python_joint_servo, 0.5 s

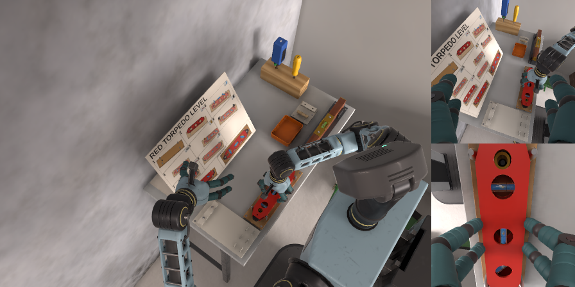R joints 15 37 -53 122 35 -98 61, 312 -127 838, 0 1 -100, 100 0 0, 48, tips 19 -32 131, 19 33 131, -19 33 131, -19 -32 131. L joints 40 37 -17 122 -91 91 -102, 435 83 1181, 17 -76 -63, -96 -28 9, 112, tips 19 66 131, 19 -66 131, -19 -66 131, -19 66 131. Torso joints 768. Base. Camera 114 412 2204, 31 -37 -88, -80 -60 -3
right.servo_j([0.257, 0.652, -0.919, 2.136, 0.603, -1.714, 1.057])
right.gripper.move(0.048)
right.move_thumb(0.019, -0.032, 0.131)
right.move_index(0.019, 0.033, 0.131)
right.move_middle(-0.019, 0.033, 0.131)
right.move_ring(-0.019, -0.032, 0.131)
left.servo_j([0.706, 0.638, -0.289, 2.123, -1.590, 1.580, -1.789])
left.gripper.move(0.112)
left.move_thumb(0.019, 0.066, 0.131)
left.move_index(0.019, -0.066, 0.131)
left.move_middle(-0.019, -0.066, 0.131)
left.move_ring(-0.019, 0.066, 0.131)
torso.move(0.768)
base.move(0.000, 0.000, 0.000)

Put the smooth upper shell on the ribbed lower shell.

right.servo_j([0.253, 0.656, -0.920, 2.139, 0.600, -1.710, 1.058])
right.gripper.move(0.033)
right.move_thumb(0.019, -0.019, 0.129)
right.move_index(0.019, 0.012, 0.126)
right.move_middle(-0.019, 0.012, 0.126)
right.move_ring(-0.019, -0.011, 0.126)
left.servo_j([0.705, 0.638, -0.288, 2.125, -1.591, 1.580, -1.788])
